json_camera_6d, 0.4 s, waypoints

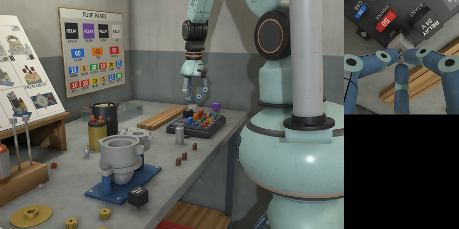R 78 -58 1165, -1 97 26, -99 -5 15, 9, tips 0 -13 146, 10 6 145, -12 7 145. Base. Camera 329, 0 -97 -26
{"arm": {"position": [0.078, -0.058, 1.165], "rotation": [-0.159, 0.252, -0.954, -0.987, -0.050, 0.151], "gripper": 0.009, "thumb": [0.000, -0.013, 0.146], "index": [0.010, 0.006, 0.145], "middle": [-0.012, 0.007, 0.145]}, "base": [0.000, 0.000, 0.000]}

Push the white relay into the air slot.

{"arm": {"position": [0.078, -0.046, 1.168], "rotation": [-0.159, 0.252, -0.954, -0.987, -0.050, 0.151], "gripper": 0.014, "thumb": [0.000, -0.015, 0.147], "index": [0.013, 0.008, 0.147], "middle": [-0.013, 0.008, 0.147]}, "base": [0.000, 0.000, 0.000]}
